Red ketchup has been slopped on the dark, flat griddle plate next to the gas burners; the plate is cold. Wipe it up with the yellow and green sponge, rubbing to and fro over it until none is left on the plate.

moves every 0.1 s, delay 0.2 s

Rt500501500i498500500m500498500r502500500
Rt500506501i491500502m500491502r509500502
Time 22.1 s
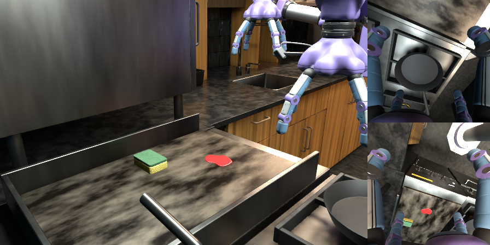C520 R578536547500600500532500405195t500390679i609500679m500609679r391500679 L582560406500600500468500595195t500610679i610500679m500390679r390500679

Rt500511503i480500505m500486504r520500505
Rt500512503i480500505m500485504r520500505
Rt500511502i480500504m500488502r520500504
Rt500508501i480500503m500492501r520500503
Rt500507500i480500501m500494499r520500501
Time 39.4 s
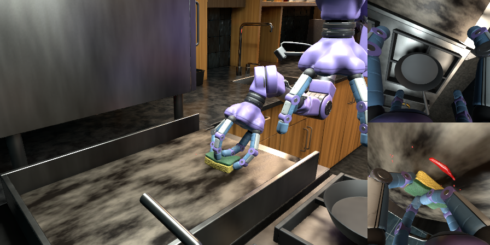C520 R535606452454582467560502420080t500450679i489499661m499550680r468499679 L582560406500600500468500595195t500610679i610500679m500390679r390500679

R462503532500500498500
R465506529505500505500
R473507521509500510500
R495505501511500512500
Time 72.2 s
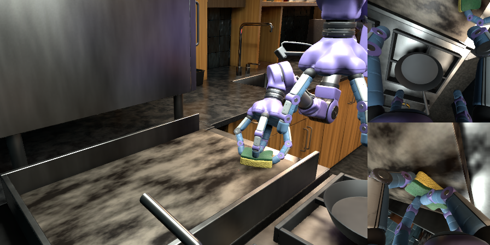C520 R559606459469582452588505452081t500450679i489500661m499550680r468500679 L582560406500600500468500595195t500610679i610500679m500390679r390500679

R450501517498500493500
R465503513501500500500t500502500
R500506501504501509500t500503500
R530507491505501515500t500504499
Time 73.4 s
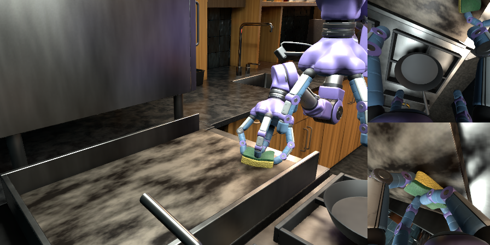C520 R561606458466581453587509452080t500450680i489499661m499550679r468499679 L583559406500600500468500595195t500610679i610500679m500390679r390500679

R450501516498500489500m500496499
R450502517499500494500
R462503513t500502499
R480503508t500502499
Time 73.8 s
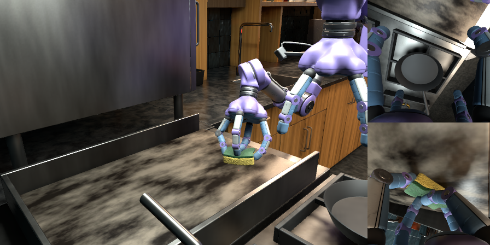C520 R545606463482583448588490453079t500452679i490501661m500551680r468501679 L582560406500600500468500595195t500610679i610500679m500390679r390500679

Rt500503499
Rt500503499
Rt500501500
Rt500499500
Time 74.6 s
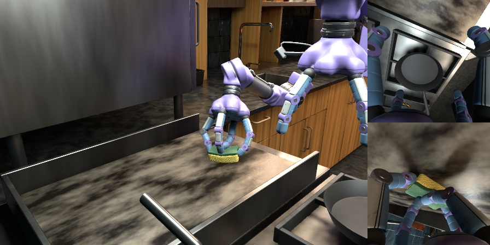C520 R535606466483583447588488453080t500452679i490501662m499552680r468501679 L582560406500600500468500595195t500610679i610500679m500390679r390500679

R471503487505509511500
R471503487505510512500
R471503487505509511500
R487503485504506508500
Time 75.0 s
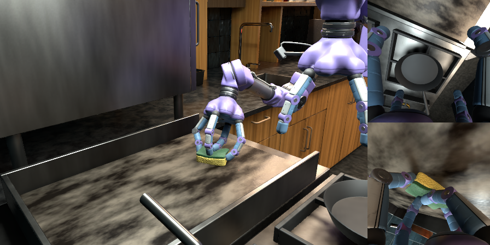C520 R525606463470583453584500445081t500451679i490501662m499551680r469501679 L582560406500600500468500595195t500610679i610500679m500390679r390500679

R517504481502503504500
R539504478
R547503476
R547504475
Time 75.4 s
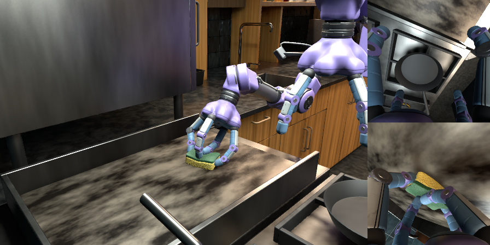C520 R521606456457581460578511439080t500450679i490499662m499550679r469499679 L582560406500600500469500595195t500610679i610500679m500390679r390500679

R546504475
R526503485
R489503503
R462504517
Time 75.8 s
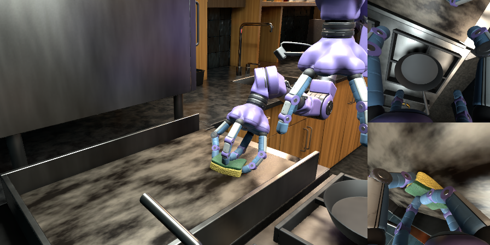C520 R540606445456581461578512438080t500450679i490499662m499549679r469499679 L582560406500600500468500595195t500610679i610500679m500390679r390500679

R452504524
R452503525m503495499
R452503526
R472503515m502495499
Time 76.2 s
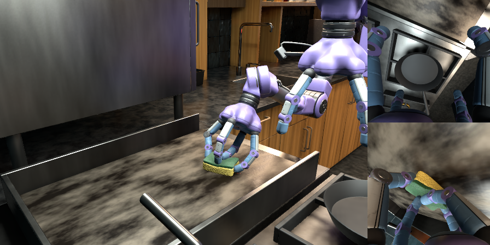C520 R530606450457581460578512439081t500450679i490500661m498551679r469500679 L582560406500600500468500595195t500610679i610500679m500390679r390500679

R509503497m503493499
R537503482m501495499
R547504477m501497500
R548504477m500499500
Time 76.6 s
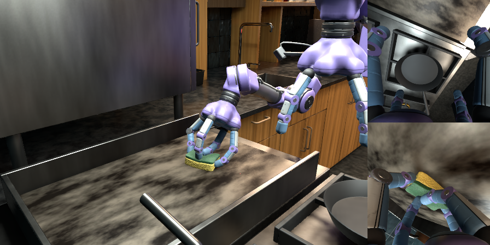C520 R520606455457581460578511439080t500450679i490499661m499549679r469499679 L582560406500600500469500595195t500610679i610500679m500390679r390500679

R548503479
R528503490
R492504508
R464504522
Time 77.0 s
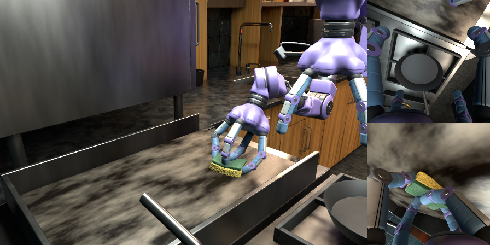C520 R540606445456581460578512438079t500450679i490499661m499549679r469499679 L582560406500600500468500595195t500610679i610500679m500390679r390500679

R453503527m502496499
R452503526m504492498
R452503525
Rm503494499
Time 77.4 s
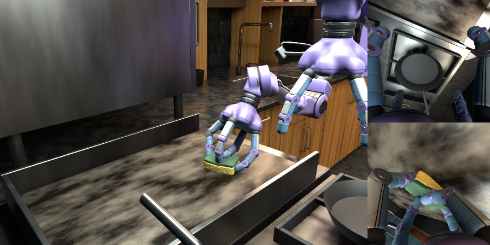C520 R530606451457581460578512439081t500450679i490500661m498551680r469500679 L582560406500600500468500595195t500610679i610500679m500390679r390500679

R509503497m501496500
R537503483
R546504477m500498500
R547504476
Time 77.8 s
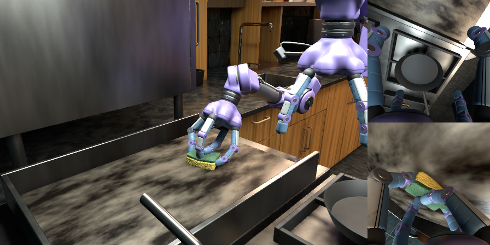C520 R521606457457581460578511439079t500450679i490499661m500549679r468499679 L582560406500600500469500595195t500610679i610500679m500390679r390500679

R547504476
R537503482
R518503491
hold
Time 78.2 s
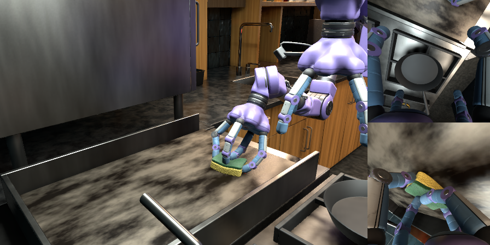C520 R540606446456581460578512438079t500450679i490499661m499548679r468499679 L582560406500600500468500595195t500610679i610500679m500390679r390500679

hold
hold
R496487503500498499500
R489470508500496498500m501499500
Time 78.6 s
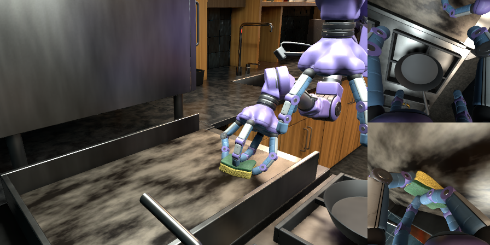C520 R545606444456581461578512438079t500450679i490499661m499549679r468499679 L582560406500600500468500595195t500610679i610500679m500390679r390500679

R478460515499494497500
R470460520499492496500m500497499
R465462524499491496500
R463465526499491496500
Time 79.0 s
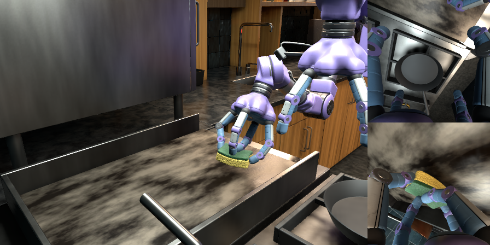C520 R540595447460582458581510443081t500450679i492500664m500551680r469500679 L582560406500600500468500595195t500610679i610500679m500390679r390500679

R461468527498491495500
R461471527498491496500
R465475524499493497500
R471480520499495498500
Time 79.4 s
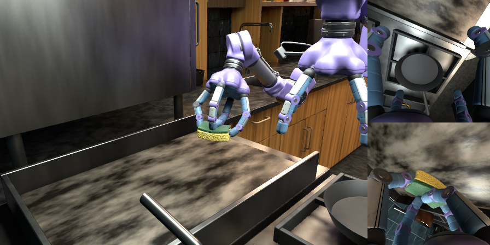C520 R525580458472583452589504454081t500450679i492500664m500551680r469500679 L582560406500600500468500595195t500610679i610500679m500390679r390500679

R483488512499497499500
hold
hold
hold
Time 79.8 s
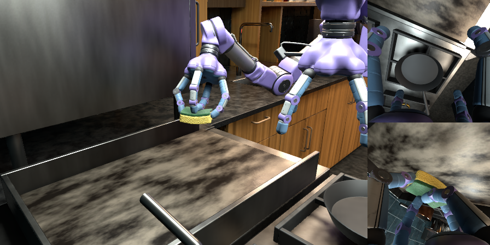C520 R514572467479583448592500462081t500450679i492500664m500551680r469500679 L582560406500600500468500595195t500610679i610500679m500390679r390500679

hold
R500500500
hold
R492503497500502500500
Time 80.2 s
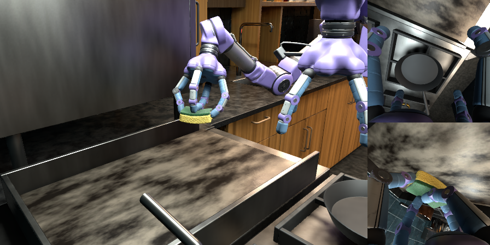C520 R514572467479583448592500462081t500450679i492500664m500551680r469500679 L582560406500600500468500595195t500610679i610500679m500390679r390500679

R478507491500505500500
R467511486500508500500
R462514484500510500500
R461517484500512501500
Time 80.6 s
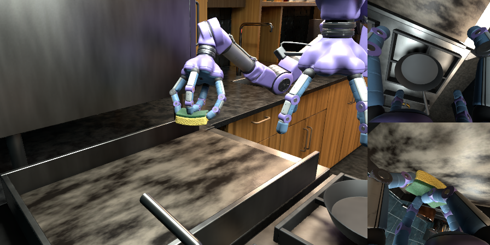C520 R509573466477583449591500459081t500450679i492500664m500551680r469500679 L582560406500600500468500595195t500610679i610500679m500390679r390500679

R462520485500514501500
R465524485500516501500
R467528486500516502500
R473530488500516502500
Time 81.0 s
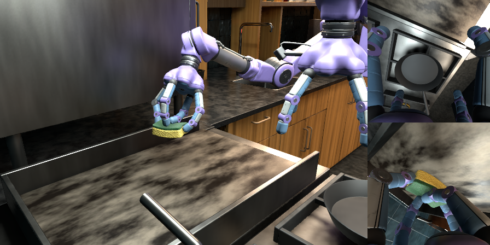C520 R492581459470583453583499444081t500450679i492500664m500551680r469500679 L582560406500600500468500595195t500610679i610500679m500390679r390500679

R480531491500516502500
R487529494500515502500
R493526496500514501500
R497522497500512501500
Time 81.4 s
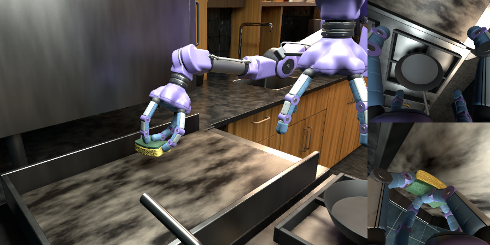C520 R480594455460583462568499427081t500450679i492500664m500551680r469500679 L582560406500600500468500595195t500610679i610500679m500390679r390500679

R499518498500509501500
R499512500500506501500
hold
R500502500501501500500
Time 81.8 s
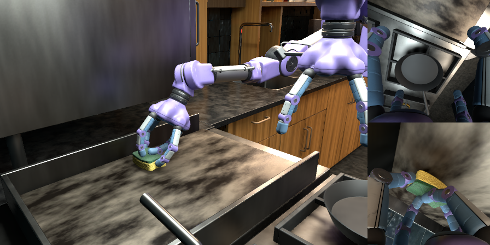C520 R478604454454583469555499416081t500450679i492500664m500551680r469500679 L582560406500600500468500595195t500610679i610500679m500390679r390500679

hold
hold
hold
Rt500480500m500512500
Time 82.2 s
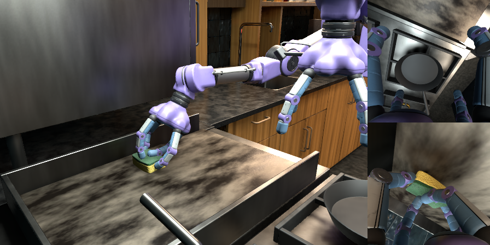C520 R477604454452583471552500415081t500450679i492500663m500551680r469500679 L582560406500600500468500595195t500610679i610500679m500390679r390500679

hold
Rm500512499
Rt500495499m500511499
hold
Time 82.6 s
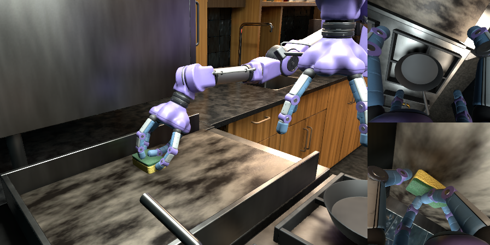C520 R478605454452583471552500415104t500435680i492500663m500559680r469500679 L582560406500600500468500595195t500610679i610500679m500390679r390500679

hold
hold
hold
hold
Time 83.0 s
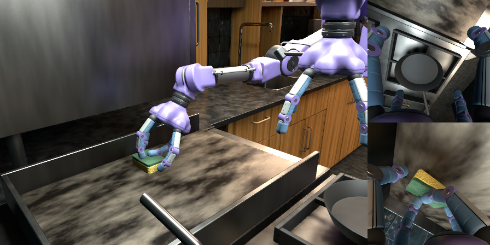C520 R478605454452583471552500415118t500431679i492500663m500569679r469500679 L582560406500600500468500595195t500610679i610500679m500390679r390500679

R502487501
R504472502
R507459505
R512453508
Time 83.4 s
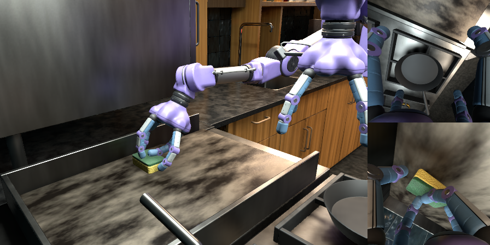C520 R478603454452583471552500415119t500431679i492500664m500569679r470500679 L582560406500600500468500595195t500610679i610500679m500390679r390500679

R516450510
R519451512
R519455513
R517461512
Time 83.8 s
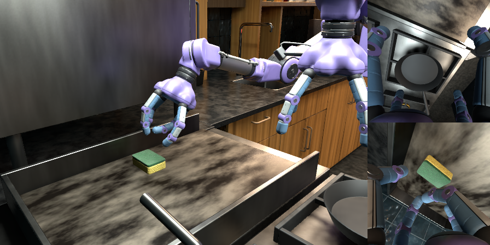C520 R483583458452583471552500415119t500431679i493500664m500570679r470500679 L582560406500600500468500595195t500610679i610500679m500390679r390500679

R511477507
R504492502
R500499500
hold
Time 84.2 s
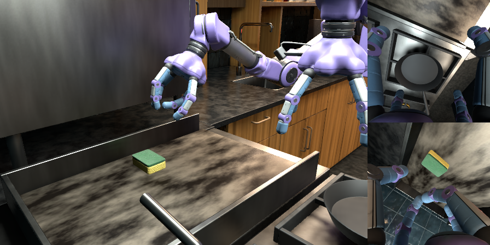C520 R490568462452583471552500415120t500431679i493500664m500570679r470500679 L582560406500600500468500595195t500610679i610500679m500390679r390500679

hold
hold
Rt500504500i542500514m500496500r467500500
Rt500492500i581500515m500508500r456500500
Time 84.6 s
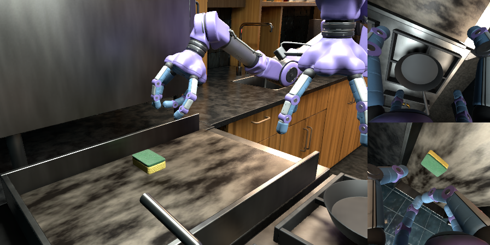C520 R490567462452583471552500415120t500431679i493500664m500570679r470500679 L582560406500600500468500595195t500610679i610500679m500390679r390500679

Rt500479501i589500512m500521500r447500500
Rt500468500i572500503m500530500r459500500
Rt500468500i545500499m500532500r462500499
Rt500482500i524500498
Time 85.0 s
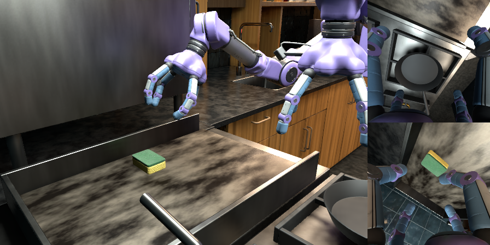C520 R490567462452583471552500415134t500423679i559500681m500576680r430500680 L582560406500600500468500595195t500610679i610500679m500390679r390500679

Rt500492500i515500498m500512499r484500498
Rt500498500r494500499
Rt500498500i505500499
Rt500497499
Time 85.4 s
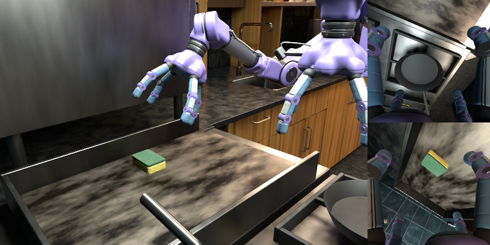C520 R490567462452583471552500415195t500393680i605500680m500608679r393500679 L582560406500600500468500595195t500610679i610500679m500390679r390500679

Rt500499499
hold
hold
hold
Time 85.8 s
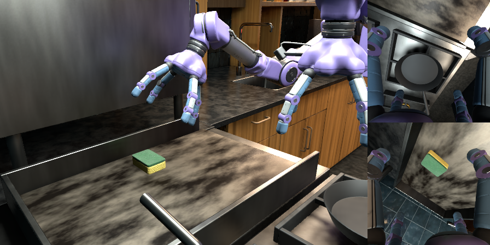C520 R490567462452583471552500415195t500390679i609500679m500609679r390500679 L582560406500600500468500595195t500610679i610500679m500390679r390500679

hold
hold
hold
hold
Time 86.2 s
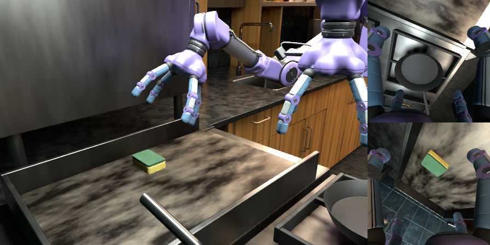C520 R490567462452583471552500415195t500390679i609500679m500609679r390500679 L582560406500600500468500595195t500610679i610500679m500390679r390500679

hold
hold
hold
hold
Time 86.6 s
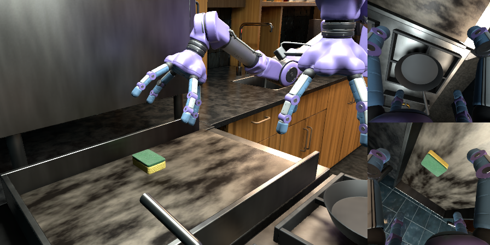C520 R490567462452583471552500415195t500390679i609500679m500609679r390500679 L582560406500600500468500595195t500610679i610500679m500390679r390500679

hold
hold
hold
hold
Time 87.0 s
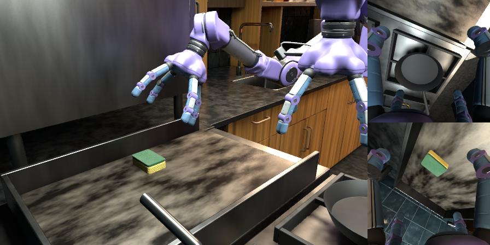C520 R490567462452583471552500415195t500390679i609500679m500609679r390500679 L582560406500600500468500595195t500610679i610500679m500390679r390500679

done
